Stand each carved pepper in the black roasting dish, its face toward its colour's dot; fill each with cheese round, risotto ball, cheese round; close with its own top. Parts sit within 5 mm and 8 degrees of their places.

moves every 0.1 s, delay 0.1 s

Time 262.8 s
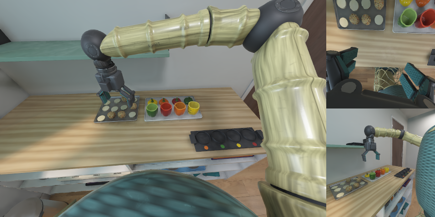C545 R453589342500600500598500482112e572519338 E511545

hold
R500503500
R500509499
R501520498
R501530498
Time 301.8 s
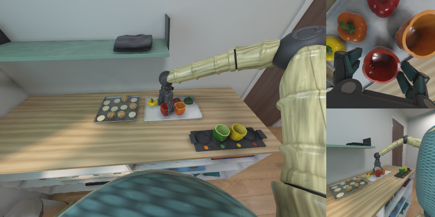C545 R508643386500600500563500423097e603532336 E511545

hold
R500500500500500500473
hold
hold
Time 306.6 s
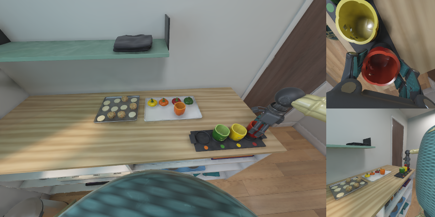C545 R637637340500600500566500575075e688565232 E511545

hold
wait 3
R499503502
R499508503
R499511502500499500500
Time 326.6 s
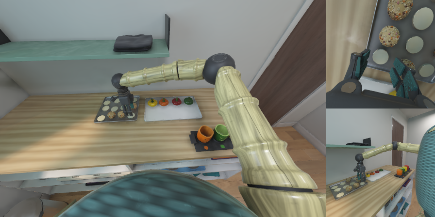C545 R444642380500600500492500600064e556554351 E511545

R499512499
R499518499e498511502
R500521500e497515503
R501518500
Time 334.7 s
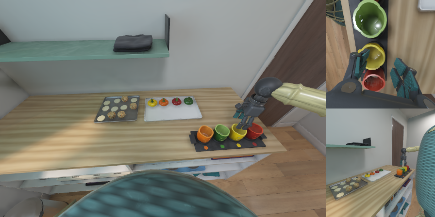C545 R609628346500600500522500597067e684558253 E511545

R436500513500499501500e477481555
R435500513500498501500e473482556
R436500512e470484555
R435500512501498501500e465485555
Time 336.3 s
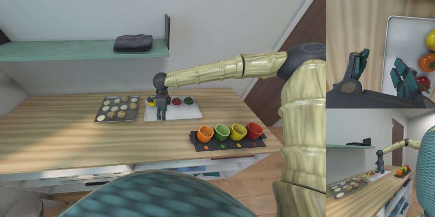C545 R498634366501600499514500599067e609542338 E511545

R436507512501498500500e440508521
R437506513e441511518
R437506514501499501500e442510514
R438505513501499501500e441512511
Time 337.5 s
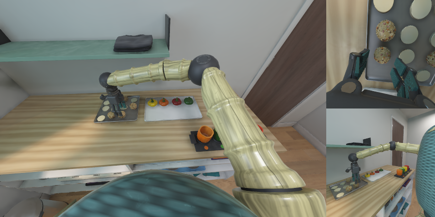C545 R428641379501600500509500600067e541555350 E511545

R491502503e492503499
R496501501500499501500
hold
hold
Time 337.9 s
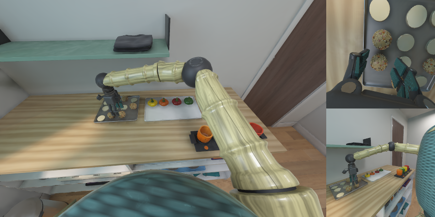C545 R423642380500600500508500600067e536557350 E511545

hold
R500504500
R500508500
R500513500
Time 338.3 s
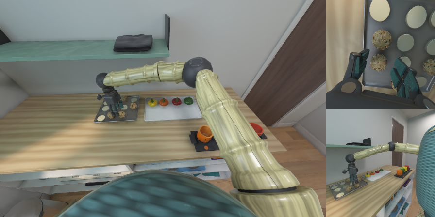C545 R423642380500600500508500600067e536557350 E511545

R500514500
R500511500
R500507500
R500504500
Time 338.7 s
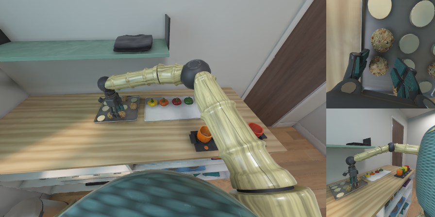C545 R423648380500600500508500600067e535559350 E511545

hold
hold
R500500500500500500478
hold
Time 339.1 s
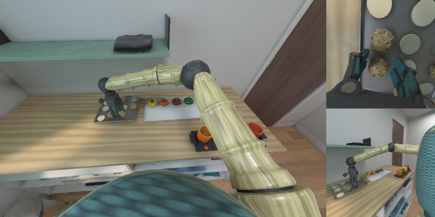C545 R423649380500600500508500600067e535560350 E511545

hold
hold
hold
hold
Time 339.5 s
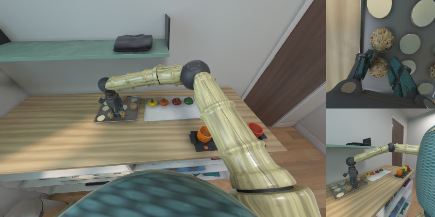C545 R423649380500600500508500600050e535560350 E511545

R500500500501500500495
R500499500e501503501
R500493500
R501486500
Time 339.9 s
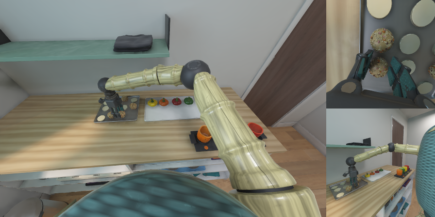C545 R423649380500600501508499600050e535560350 E511545

R504478499
R509475499
R523481500e523487501
R539491500499501499500e538493503
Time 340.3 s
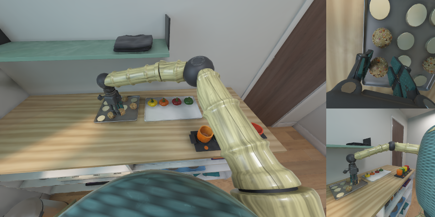C545 R425640380500600501508499600049e538555350 E511545

R553497501e551492502
R560498500499501500500e557491500
R563499499499502500500e559493498
R564500500e559494495
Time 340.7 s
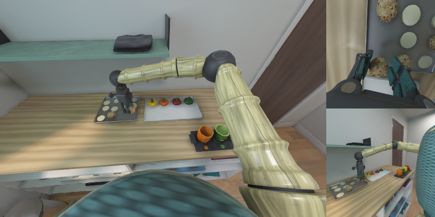C545 R446638380500600501510499600049e559551351 E511545

R565501500499501499500e558494492
R564500500499501499500e557494489
R563499500500502499500e556495486
R563500500e557496483
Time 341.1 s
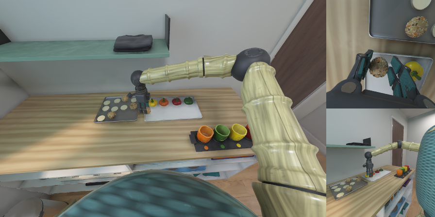C545 R474638380500600500512500599049e585548347 E511545

R564500500e555497481
R565499500499501500500e555498478
R564500500499502500500e553499476
R563499500e550500474
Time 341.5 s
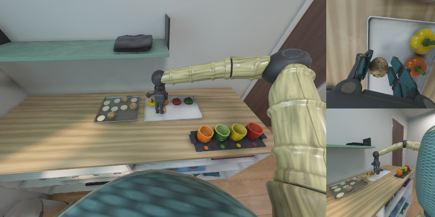C545 R502638381500600501514499599049e610547339 E511545

R563496500500502499500e547499472
R563493500e547499469
R563491500499501499500e545499467
R562490500499501499500e542499466
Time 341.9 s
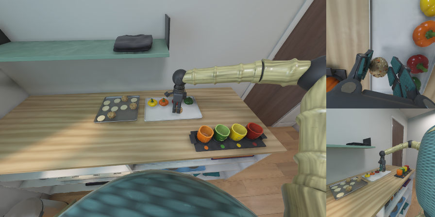C545 R529636381500600501516499599049e632547326 E511545

R562490500500502499500e541500464
R562490499e538501463
R563490497e537502461
R562490495499501500500e535503460
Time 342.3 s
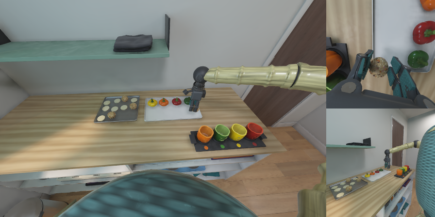C545 R557632381500600501518499598049e650547310 E511545

R561490491499502500500e533503458
R559490486500502499500e531504456
R558490481e531507453
R557490476500501499500e530506449
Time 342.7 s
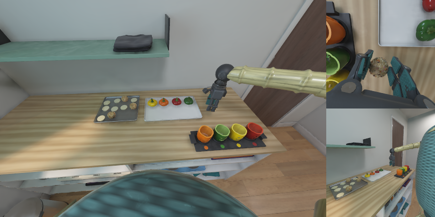C545 R584628377499600500520500598049e665549291 E511545

R554490472499502500500e527507448
R551490468e525511447
R546492466499501499500e522513448
R541495465500501499500e518514450
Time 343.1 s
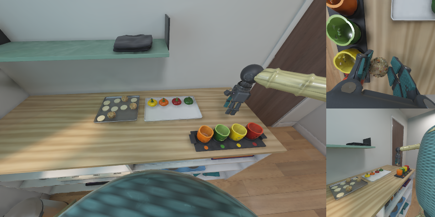C545 R608624365499600500522500598049e678553268 E511545

R535497466500501499500e515516453
R531499468499501499500
R526500471
R522503475499501500500
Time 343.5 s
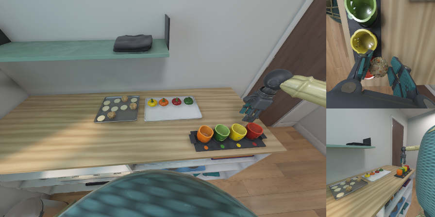C545 R624623350500600501523499597049e685560247 E511545

R515509482
R509515489
R504517495
R501515498
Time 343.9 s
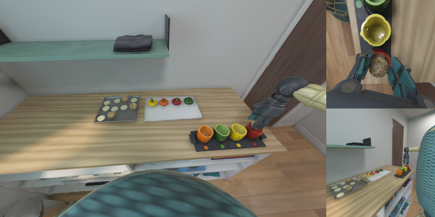C545 R632627342500600500524500597049e687565236 E511545

R499511499
R499507500
R499503500
hold
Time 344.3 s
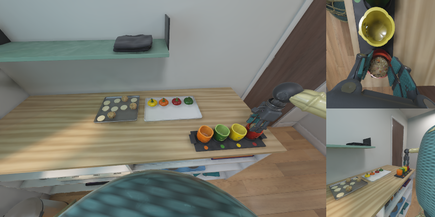C545 R633632341500600500524500597049e688567235 E511545

hold
R500499500500500500540
R500500500500500500540
R499500500500500500540
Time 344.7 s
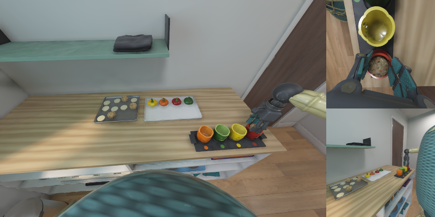C545 R633633341500600500524500597059e688567235 E511545

R499499500500500499540
R499499500500500499524
hold
hold
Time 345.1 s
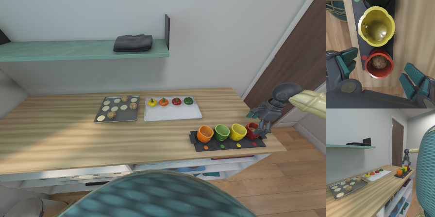C545 R633632341500600500524500597112e688567235 E511545

hold
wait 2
R495495501
R489490503
R477488507
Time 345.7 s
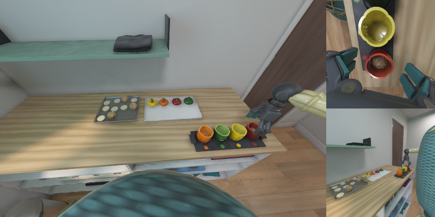C545 R632632342500600500524500597112e687566236 E511545

R465490510500500500460e495488527
R452494514500500500460e492486539
R444498517500500500460
R439499518
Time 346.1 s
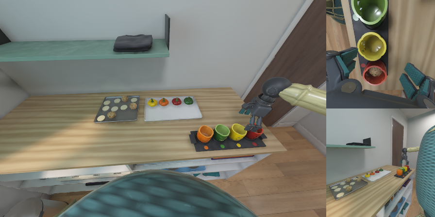C545 R618628346501600500525500597112e685561247 E511545

R437499518e480480555
R438500518e477483555
R438501519501500501460e473485556
R438502519501500501470e470485555
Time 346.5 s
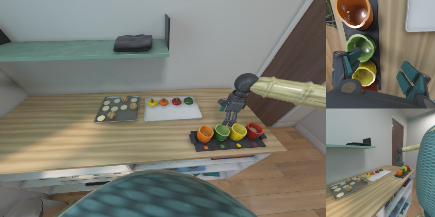C545 R591628353501600500525500597090e676552272 E511545

R438504518e467488554
R439506518e464491553
R439509518e461493552
R439510519e458495551
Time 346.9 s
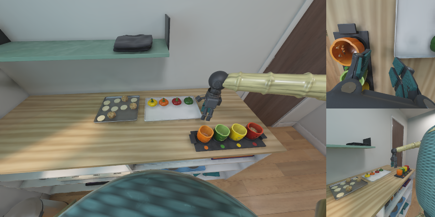C545 R564630361501600500525500597060e661546296 E511545

R438509519e456497548
R438508518e454499545
R440509518e452501542
R439509518e450503540
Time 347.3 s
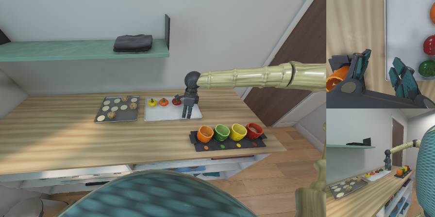C545 R538634369501600500525500597060e641544318 E511545

R438509519e449505537
R438507519e447506534
R439505519e446505530
R439503519e444504527
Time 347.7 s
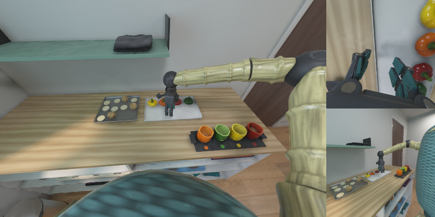C545 R511637376501600499525500597060e618546335 E511545

R438501519501500501500e443505524
R439501519e445506520
R440501519e444507517
R439500519e442509515
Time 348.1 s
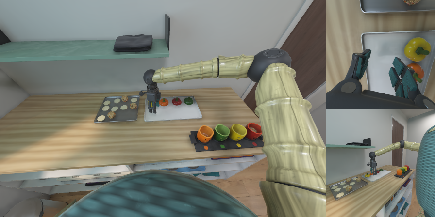C545 R484639384501600499525501597060e592548346 E511545

R438500519e441510512
R439501519e441511509
R443501518e442512506
R448500517e447509502
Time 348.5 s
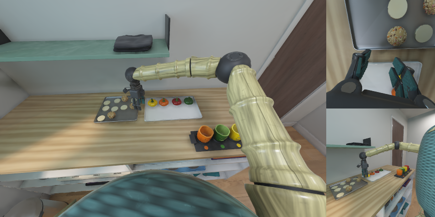C545 R457639392501600499524501597060e566553351 E511545

R453501515e451510500
R460502513e458511499
R466504511e463511498
R474505510e472509497
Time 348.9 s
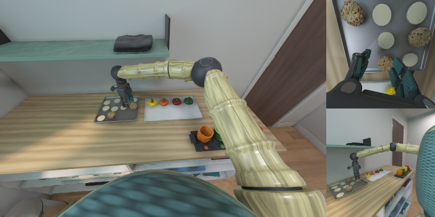C545 R436640398501600499525501597060e544558351 E511545

R479505508e478509497
R486503506
R492502504
R497501502
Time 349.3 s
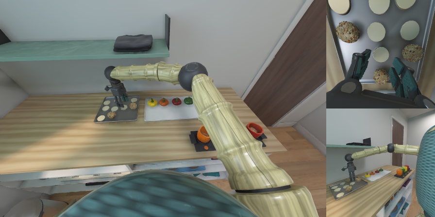C545 R427642401500600499525501597060e533562350 E511545

hold
R500500500
hold
R500500500
R500505500
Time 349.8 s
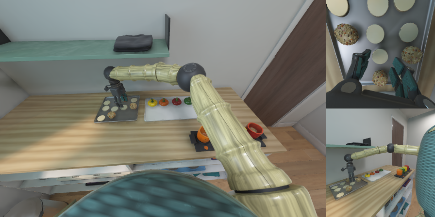C545 R426642401500600500525500597060e532562350 E511545

R499512499
R499519499
R499522500e499514501
R500518500e501513501
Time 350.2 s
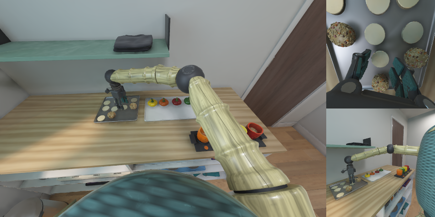C545 R425649401500600500525500597060e531564350 E511545

R500512500
R500505500
hold
hold
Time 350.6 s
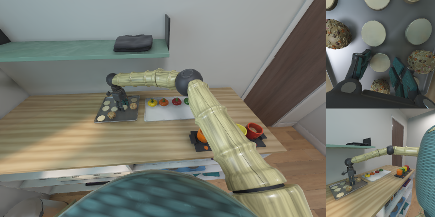C545 R425653401500600500525500597060e531569350 E511545

R500500499501500500484
hold
hold
hold
hold
